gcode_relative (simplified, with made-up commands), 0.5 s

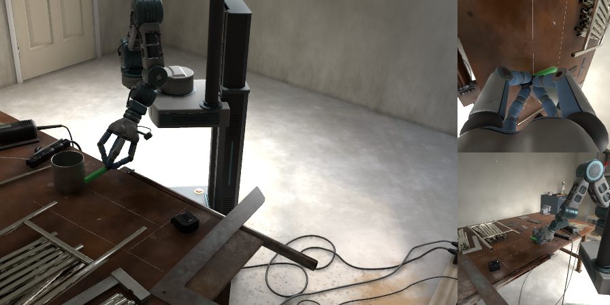R 321 428 82, 47 49 -74, 87 -12 47, 11, tips 0 -19 156, 10 0 151, 0 11 151, -22 0 156. Camera 235 1926 1002, -18 -84 -50, -98 17 7

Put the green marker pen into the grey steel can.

G91 G1 X11.9 Y-1.6 Z108.8 A-4.0 B3.0 C0.6 S0.0
M100 (thumb) 0.0 9.3 -6.2
M100 (index) -14.1 0.0 -8.6
M100 (middle) 0.0 -14.1 -8.5
M100 (ring) 14.6 0.0 -9.6
